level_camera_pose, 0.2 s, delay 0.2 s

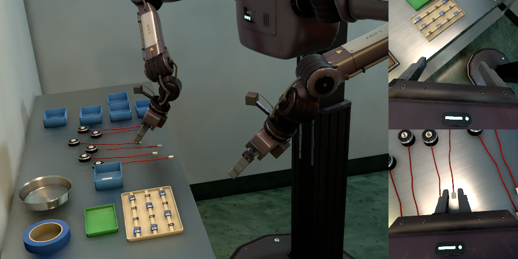R -239 767 1630, -59 81 6, 10 0 100, 18. L 83 609 1122, -51 79 35, 57 -1 82, 110. Base. Camera 792, -3 42 91, 100 7 0
R440692658441581506510500600018 L521652531449579535557499582110 B500500500

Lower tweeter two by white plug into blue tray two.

R440694658
